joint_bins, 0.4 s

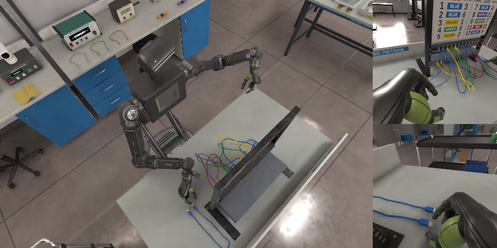R joints 24 21 -39 96 -21 -96 132, 549 -244 44, 63 2 -78, 4 -100 1, 15, tips 15 26 124, 15 67 125, 7 44 74, -10 40 66, -21 39 60. L joints -7 57 48 103 105 -98 10, 332 420 285, -11 -63 -77, -99 17 0, 15, tips 15 -26 124, 15 -67 125, 6 -44 74, -10 -40 66, -21 -39 59. Torso joints 448. Base. Camera 736 -361 1322, -40 30 -87, 67 74 -6

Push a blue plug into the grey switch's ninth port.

129 128 128 125 128 130 128 39 128 128 128 128 128 128 128 128 128 128 128 128 128 128 128 128 128 128 129 128 128 129 38 128 128 128 128 128 128 128 128 128 128 128 128 128 128 128 128 128 128 128
